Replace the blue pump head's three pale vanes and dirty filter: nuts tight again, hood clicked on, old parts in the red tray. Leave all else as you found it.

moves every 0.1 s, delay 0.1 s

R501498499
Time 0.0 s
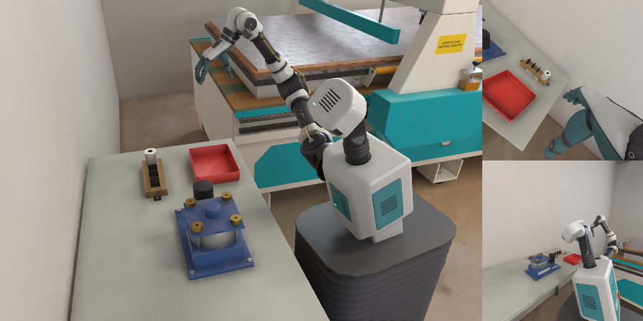C532 R476619583500600500408500460096t515488623i521606624m504606625r487607622l472604602e548631590

hold
Ri501500500r500489501l500498501
Ri502500500m501500500r500458494l502476507
Ri502500500m502500500r502437467l506446496
Rm502500500r503450448l507440468
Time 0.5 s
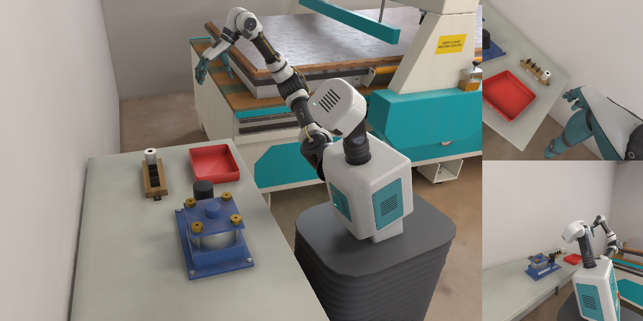C532 R476619583500600500408500460096t515488623i523605624m505606625r487576620l473588608e548631590

Rl505463455
Rr501497480l501490465
Rl500500486
Rr500501495l500501494
R502496500
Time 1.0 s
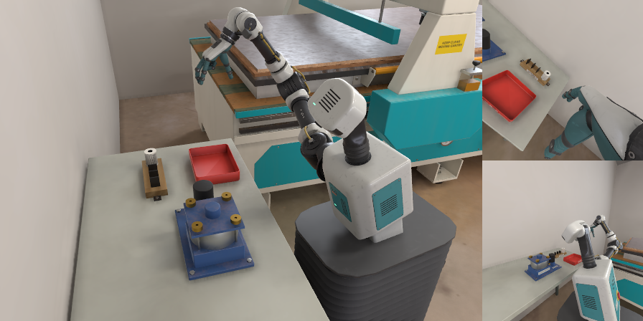C532 R476619583500600500408500460096t515488623i523606624m506606625r490539570l478538562e548631590

R503493500r500500498e499498501
R503489500500500501500r500500499e498496502
R503486500e498492503
R502483499e499487503
R502480499e499483503
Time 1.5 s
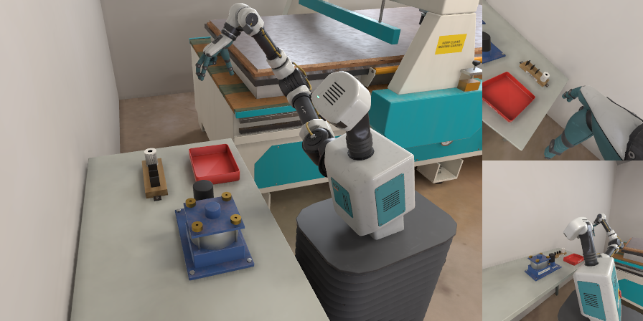C532 R477614583499600500408499460096t515488623i523606624m506606625r490540566l479539560e549627591

R502476500e502477503
R501474500e506472502
R501470500e510464501
R501471499e508467501
R501474499e505473502
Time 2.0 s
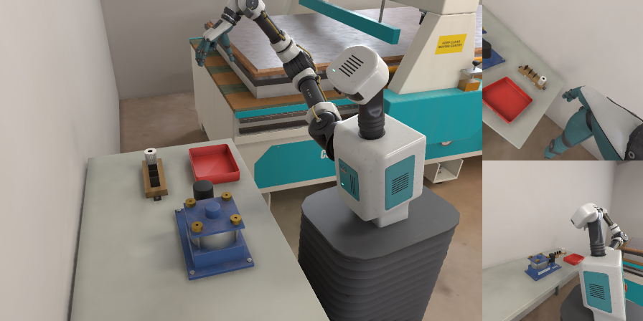C532 R477601584500600500408500460096t515488623i523606624m506606625r490540566l479539560e553611592

R501476499e502478503
R501476499e503477503
R500476499e503476502
R500476499e503476502
R501477498e502477502
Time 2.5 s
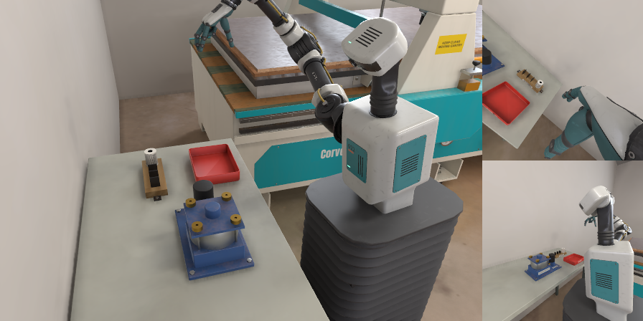C532 R477587584500600500408500460096t515488623i523606624m506606625r490540566l479539560e557593593

R500476498e503475502
R500475499e504474501
R500475499e504473501
R500476499e503474501
R500476498e503473500
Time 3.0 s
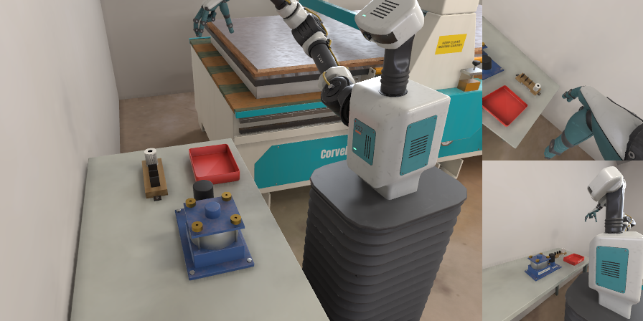C532 R477575583500600500408500460096t515488623i523606624m506606625r490540566l479539560e560577593

R500477498e502476501
R500477498e502476501
R500478499e501478501
R500477499e502476500
R499479498e501478501
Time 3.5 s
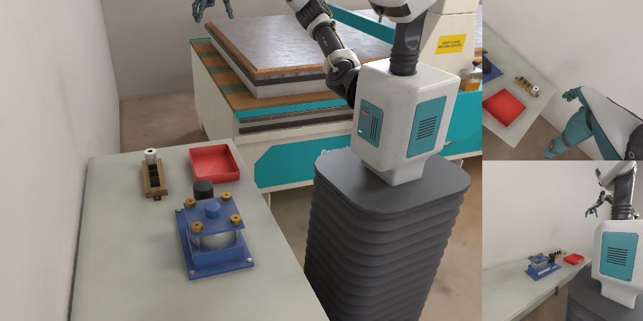C532 R477564583500600500408500460096t515488623i523606624m506606625r490540566l479539560e562565593

R499479498e501478500
R499479498e500479501
R500478498e500479501
R500479498e500479501
R500479498e500478500
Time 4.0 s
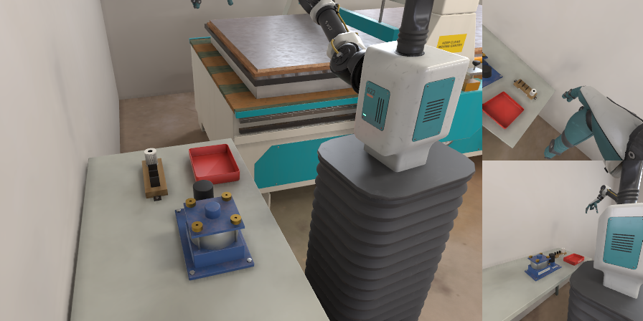C532 R477553583500600500408500460096t515488623i523606624m506606625r490540566l479539560e563552593

R499480498e500479500
R499480498e499481501
R499480498e498482501
R499479498e499480501
R500480498e499480500
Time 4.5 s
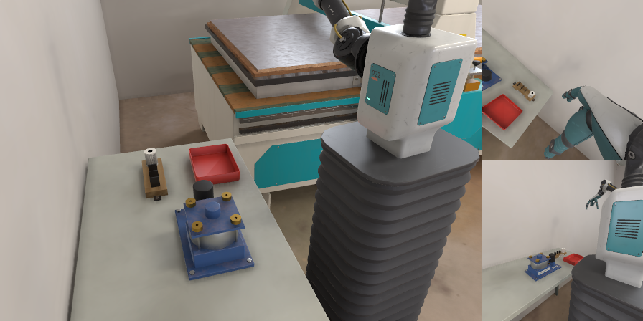C532 R477543583500600500408499460096t515488623i523606624m506606625r490540566l479539560e564540593

R500482498e499483500
R500483498e498485501
R499483498e497485501
R499484498e496488503
R500488498500500499500e494495505
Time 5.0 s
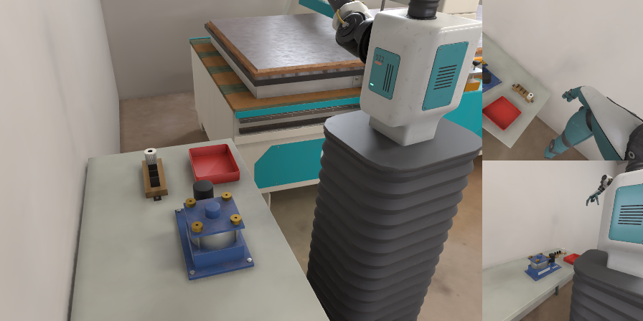C532 R476534583499600500408499460096t515488623i523606624m506606625r490540566l479539560e565530593

R500491499e496497503
R499495498e497499501
Re499501500
hold
hold
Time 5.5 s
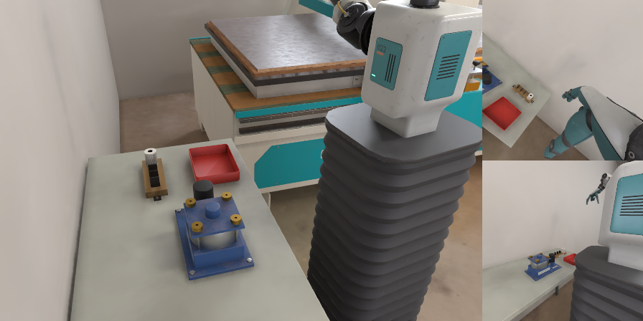C532 R476531583500600500408500460096t515488623i523606624m506606625r490540566l479539560e563528595

hold
hold
B499500504
B495499513
B491499526
B487498540
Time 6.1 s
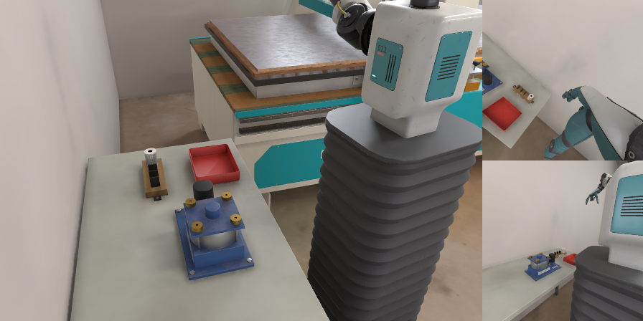C532 R475531581500600500409500458096t515488623i523606624m506606625r490540566l479539560e562528594

B483497551
B479496560
B477496567
B475496573
B475496576
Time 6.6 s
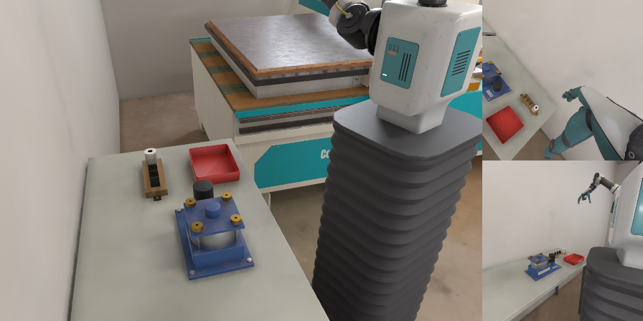C532 R466531560500600500419500441096t515488623i523606624m506606625r490540566l479539560e548527590

B475495575
B476495572
B478496566
B480497559
B483497550
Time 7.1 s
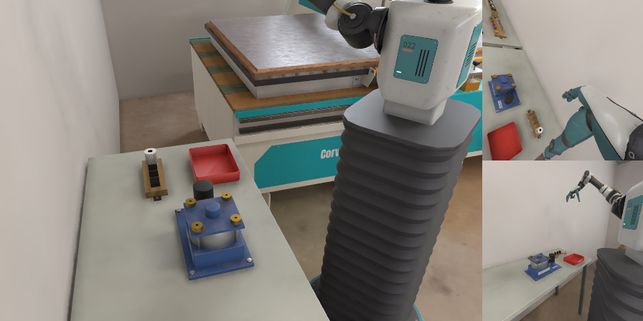C532 R460531528500600500438500421096t515488623i523606624m506606625r490540566l479539560e531527579

B487498539
B491499526
B496499512
hold
hold
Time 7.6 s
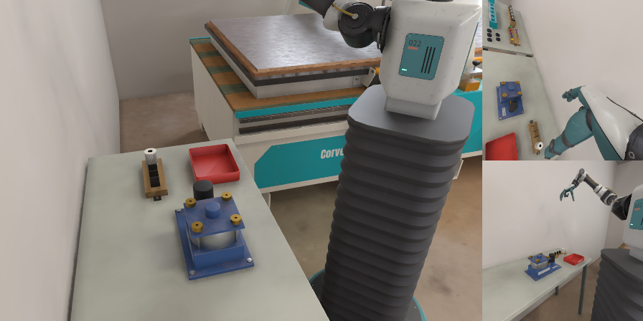C532 R460531513500600500449500414096t515488623i523606624m506606625r490540566l479539560e524527573

hold
hold
hold
hold
R501500498
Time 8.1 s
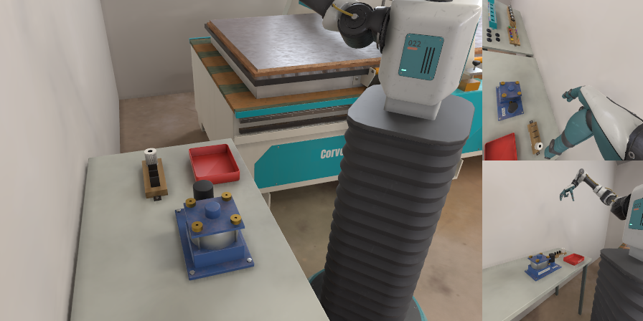C532 R460531513500600500449500414096t515488623i523606624m506606625r490540566l479539560e524527573

R499503496501500500500
R497509493502500499500
R495516490503500499500
R493522487504500499500
R492528484505500498500
